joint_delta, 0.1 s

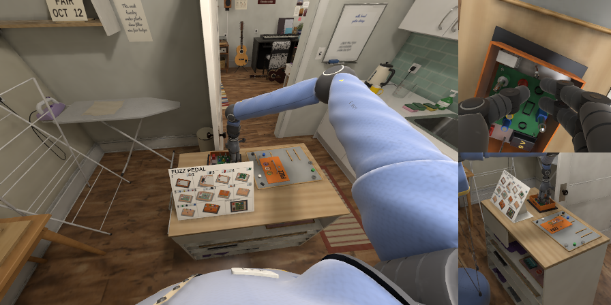R joints 91 24 -120 87 -60 2 -39, 812 -127 71, 0 0 -100, -97 -23 0, 13, tips 0 -18 176, 15 17 178, -15 17 178. Torso joints 864. Base. Camera 138 -17 859, 68 -9 -73, -13 -99 0

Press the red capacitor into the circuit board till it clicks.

R493499499494505497496501t500500500i500500500m500500500 B500500500
